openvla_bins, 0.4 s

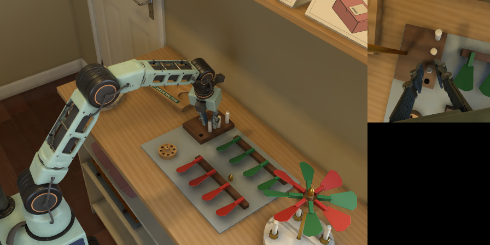R 94 -4 1630, 15 54 83, 90 28 -34, 28. Base. Camera 2019, -2 -75 -67

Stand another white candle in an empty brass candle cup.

128 128 128 128 128 128 0 128 128 128
